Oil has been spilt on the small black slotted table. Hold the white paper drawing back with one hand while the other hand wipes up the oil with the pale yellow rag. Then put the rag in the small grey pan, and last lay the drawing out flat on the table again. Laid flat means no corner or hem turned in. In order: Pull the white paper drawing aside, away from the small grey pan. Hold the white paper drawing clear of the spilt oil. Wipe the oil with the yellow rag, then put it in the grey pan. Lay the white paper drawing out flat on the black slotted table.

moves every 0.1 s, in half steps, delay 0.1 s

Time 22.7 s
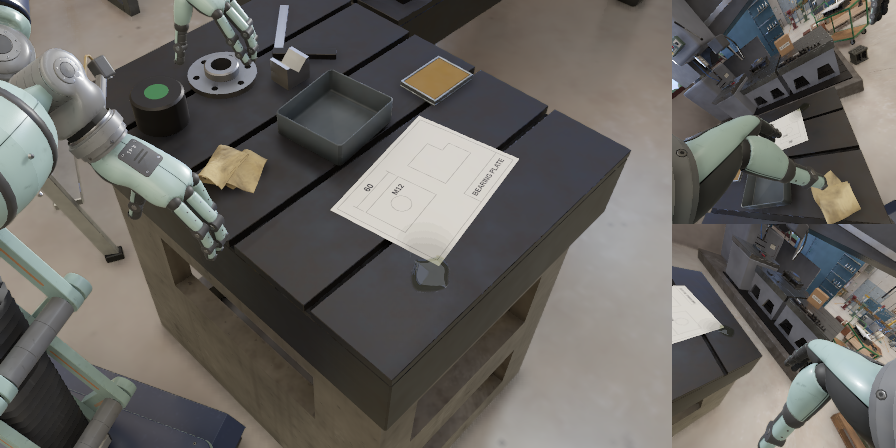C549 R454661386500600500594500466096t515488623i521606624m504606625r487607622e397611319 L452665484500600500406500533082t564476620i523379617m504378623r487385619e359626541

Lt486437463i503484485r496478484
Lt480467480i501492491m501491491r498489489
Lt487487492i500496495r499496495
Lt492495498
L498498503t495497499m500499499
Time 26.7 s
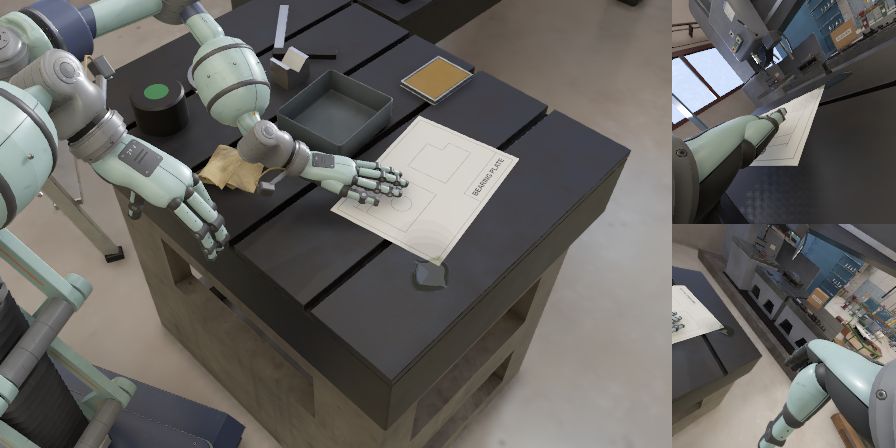C549 R454661386500600500594500466096t515488623i521606624m504606625r487607622e397611319 L509740466533594500406533498029t557396574i527359600m505347602r483356598e427665528

L489526502t499500500
L494520501t495498501
L497514500t493498501i500499498
Lt498499500
Li500500499m500502502
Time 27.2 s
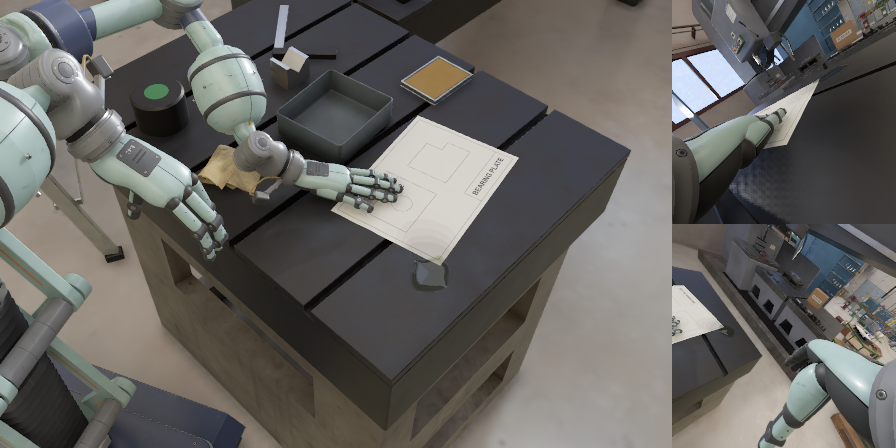C549 R454660386500600500594500466096t515488623i521606624m504606625r487607622e397611319 L508745466535594500406535498030t554396575i527356597m504345600r482355596e427667527

Li500500499m500502503
Li500500498
L491508496i500500498m500503503r500501502
L484510488t501500500i500500498m500503504
L475510474i501500498m500504504
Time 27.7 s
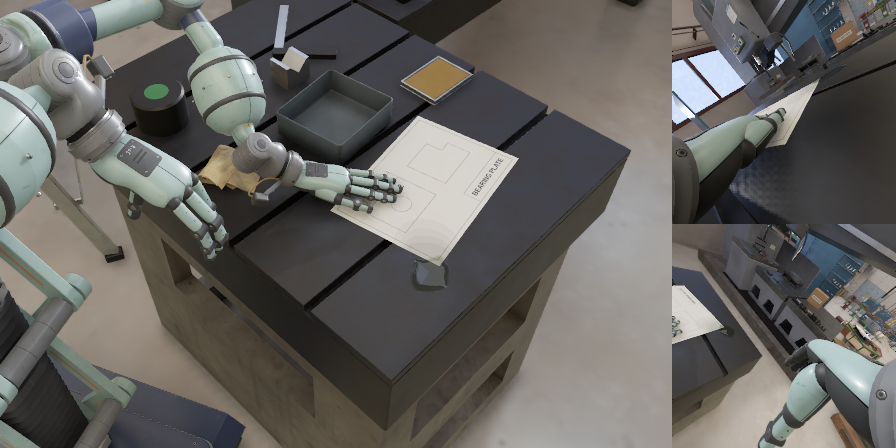C549 R454661386500600500594500466096t515488623i521606624m504606625r487607622e397611319 L507745465535594500406535498030t555396574i526356597m504345600r482354596e427667527

L466510465i501500498
L464510461t501501500i501502500r500503503
L464510461i502499496m500506506
L463510460t499500500i502499495r501504504
L461510461t499500500i501499497m501507507
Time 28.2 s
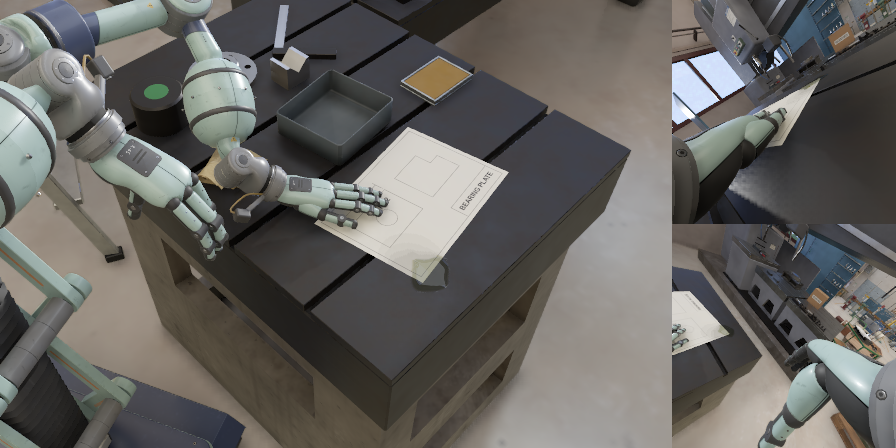C549 R454661386500600500594500466096t515488623i521606624m504606625r487607622e397611319 L500745456536593500407536498031t556397574i527356594m503344599r481353595e430669524

L461510461i500499500m501507508r501504505
L461512461i499498500m501507509r502505506
L463512460i499502505m502508510
L464510461r502506507
L463510460
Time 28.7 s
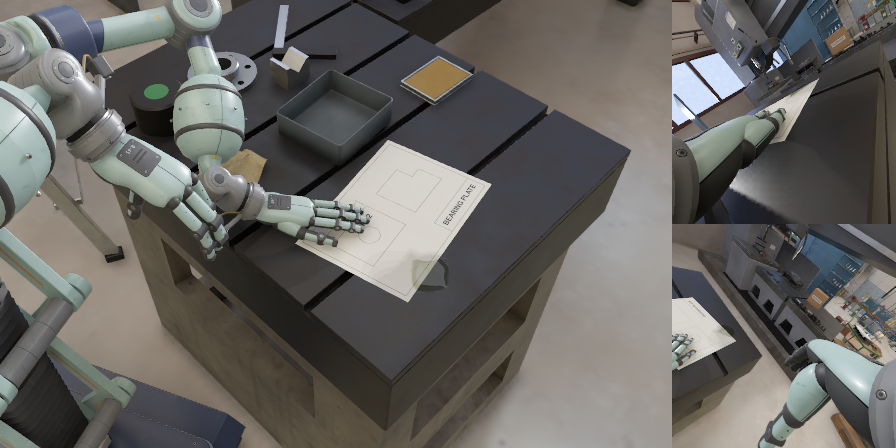C549 R454660386500600500594500466096t515488623i521606624m504606625r487607622e397611319 L492746446536593500407536498032t555396574i527354594m504344599r482353595e434673520

L461512461r501506507
L461512461i500502502m502509510r501506507
L461512461r501507507
L460512460m502509510
L461512461m502510510r502507507
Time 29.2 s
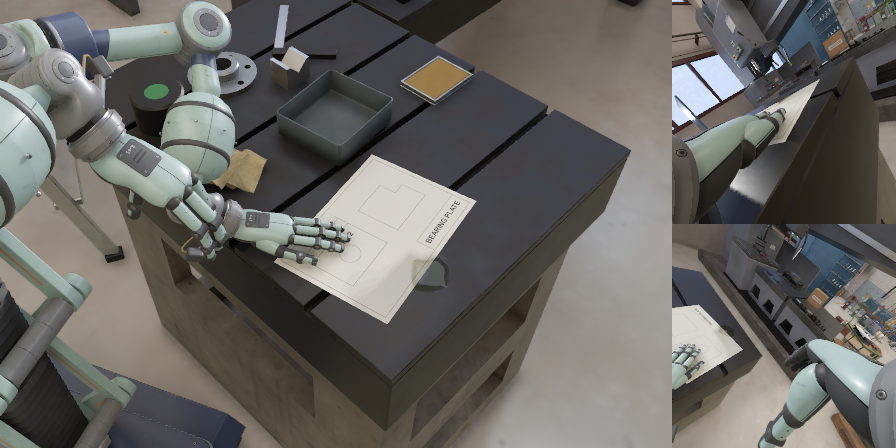C549 R454660386500600500594500466096t515488623i521606624m504606625r487607622e397611319 L483745435537593500407537498031t555396574i527356596m504345600r482354596e438678513

L461512461
L461512459i499502502m502510510r501507507
L463512460m502511511
L465512464r501507508
L474514478m502511511r501506507
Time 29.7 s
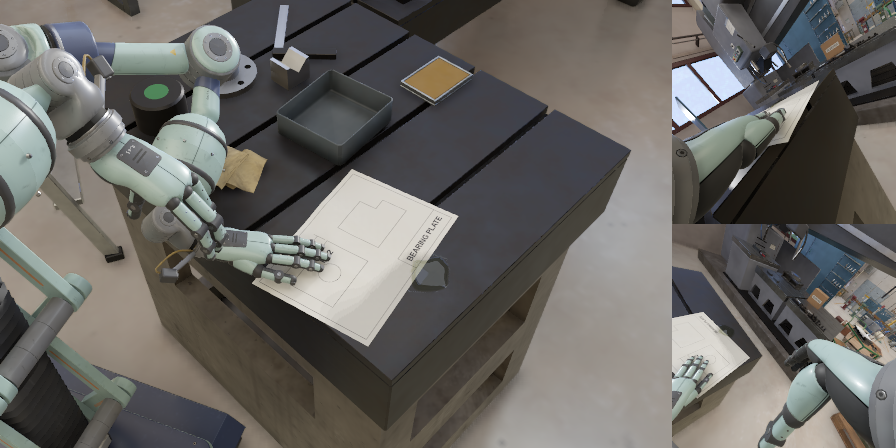C549 R454660386500600500594500466096t515488623i521606624m504606625r487607622e397611319 L475745425537593500407537497030t555396574i527357597m504346601r482355597e443683504

L484514491
hold
hold
L494514501502502511500i500500501m502512511
L493512500m502512512
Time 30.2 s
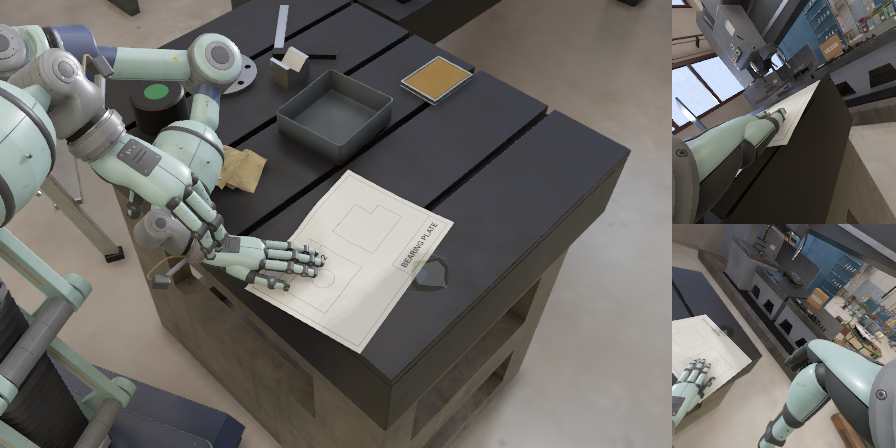C549 R454660386500600500594500466096t515488623i521606624m504606625r487607622e397611319 L473745423537593500407537497030t555396574i527357597m504346601r482355597e444685501

L487510498
L478510496
L471510499500498513500i500500499
L466510502501494518500i500499499
L465510507501490516500i500500499m500512512
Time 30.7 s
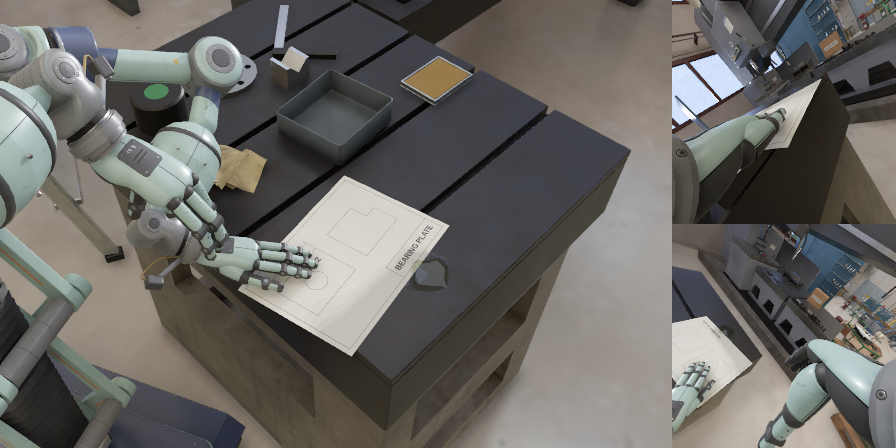C549 R454661386500600500594500466096t515488623i521606624m504606625r487607622e397611319 L470745422535594501406535496030t555396574i527357597m506346601r484355598e444686499

L466514512500486513500
L468514516500482510500r498506506
L469514519500482510500m498513513
L479514515500488510500m497513513r497506506
L490512507
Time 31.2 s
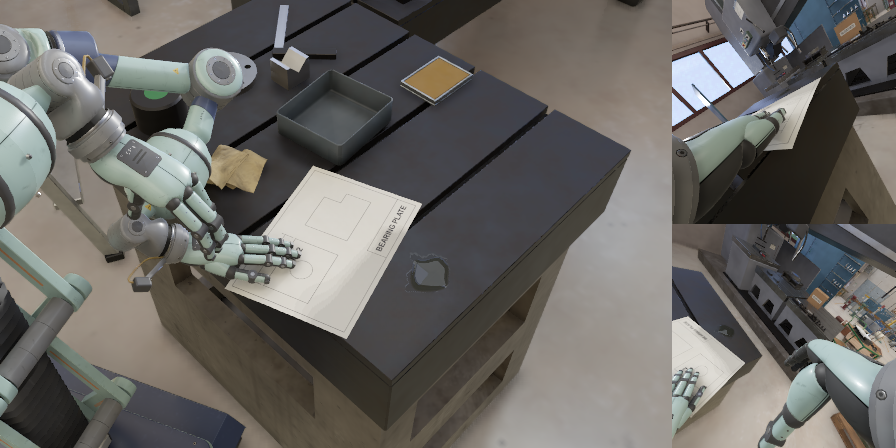C549 R454661386500600500594500466096t515488623i521606624m504606625r487607622e397611319 L463744425533594506407533484030t555396574i527357596m507346601r485355597e444690496

Lm497514513r496506506
Lm497514513
hold
Ri499500500m500493500r500499500
Ri497500500m500467494r500480501 L494514505m498514513r497505505
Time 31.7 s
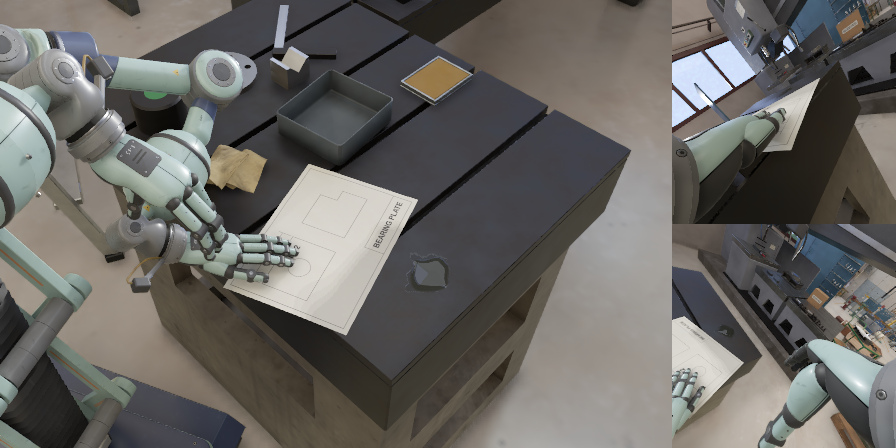C549 R454660386500600500594500466096t515488623i521606624m504606625r487607622e397611319 L462744425532594506407533484030t555396574i527357597m505346601r483356598e444690496

Ri495500500m501444473r501448487
Ri495500500m502448457r502437457
Rm501471460r502457447
Rr502485460 Lm498514514r498504505
Rm501497492r501498486
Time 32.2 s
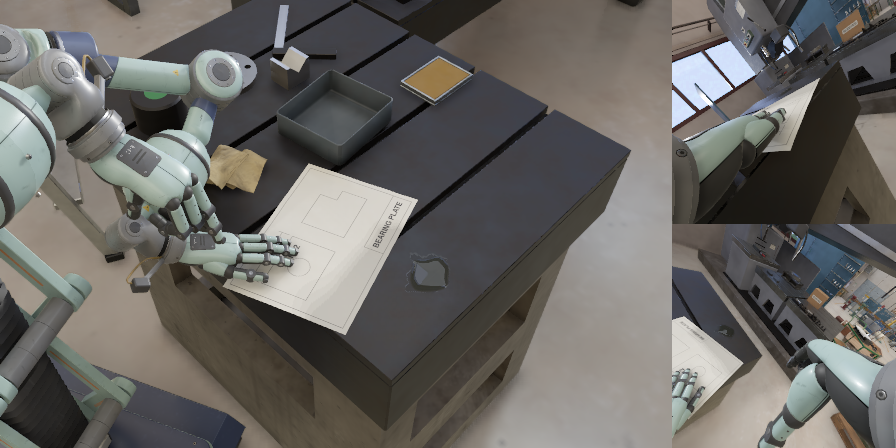C549 R454660386500600500594500466072t515488623i515605624m506544582r489540576e397611319 L462744425533594506407533484030t555396574i527357597m504346601r482356598e444690496

Rm501500494r500500494
Rr500500497 Lr498506506
Rm500501497 Lr499507507
Lm499514513r499506506
Lr498504503
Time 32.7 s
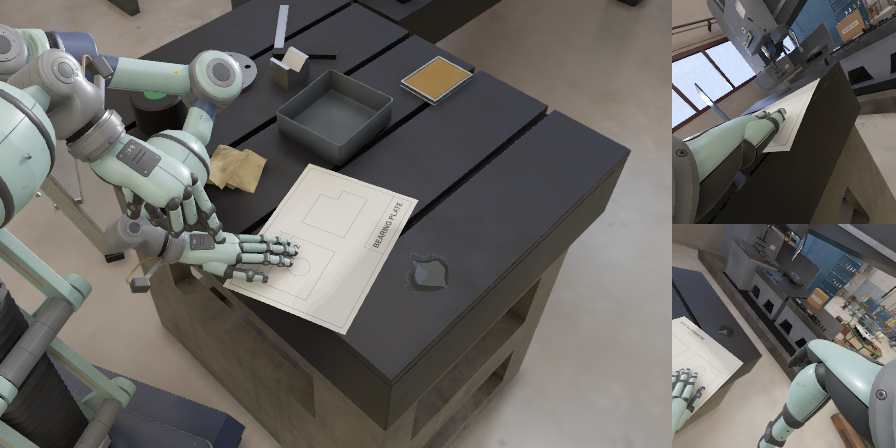C549 R454660386500600500594500466072t515488623i515605624m506544574r490540566e397611319 L462744425533594507407533483030t555396574i527357597m504346602r482356599e444691496

Lm499514513
Lr499503503
hold
Ri500497501 Lm499515514
Rt500504501i500491502 L496510509
